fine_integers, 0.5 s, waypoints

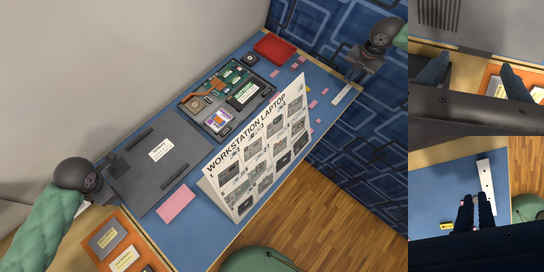R 418 -807 78, 0 0 -100, -100 0 0, 9. L 729 115 68, 0 0 -100, -100 0 0, 80. Base. Camera 401 -6 793, 31 -29 -90, -71 -70 -2
41827,-80726,7807,-22205,22194,37,899,72923,11472,6767,-22199,22198,-44,8006,0,0,0

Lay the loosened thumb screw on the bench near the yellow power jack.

39936,-83213,3920,-22306,22172,-28,0,72932,11463,6771,-22200,22197,-48,8006,-10,-13,-5
